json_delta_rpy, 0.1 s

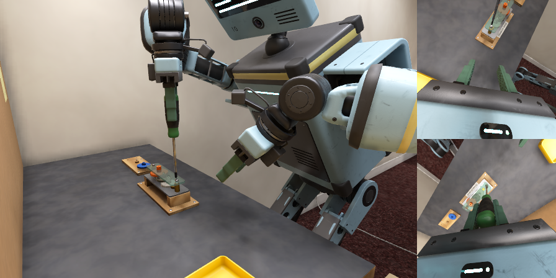R 486 77 230, -1 0 -100, 40 92 0, 29. L 409 210 125, 32 -58 -75, -87 -49 1, 50. Base. Camera 658 641 322, -41 -88 -25, -91 42 -2

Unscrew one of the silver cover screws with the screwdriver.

{"right": {"position": {"x": 0.0, "y": 0.3, "z": 0.4}, "rotation": {"roll": -0.1, "pitch": 0.0, "yaw": -11.4}, "grip": 0.01}}
